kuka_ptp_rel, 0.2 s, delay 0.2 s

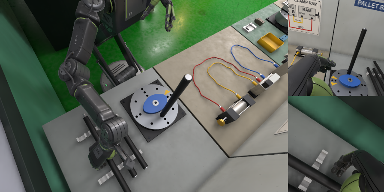R joints 66 54 -46 57 -143 98 -87, 537 -592 70, 15 14 -98, -18 -97 -17, 35, tips 15 22 124, 24 72 125, 6 72 125, -10 40 66, -21 39 59. L joints 110 12 -70 137 58 -96 149, 306 -106 316, 21 -73 -65, -98 -17 -12, 96, tips 15 12 123, 21 -106 124, 4 -106 125, -13 -107 122, -28 -104 102. Torso joints 381. Base. Camera 609 -559 721, -23 38 -90, 73 68 10

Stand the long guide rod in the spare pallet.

R: PTP_REL {A1 -0.93, A2 -0.52, A3 -0.37, A4 -1.25, A5 0.26, A6 -0.79, A7 -0.16}
R: GRIP(35.0)
L: PTP_REL {A1 0.04, A2 -0.03, A3 0.03, A4 0.03, A5 0.04, A6 -0.05, A7 0.04}
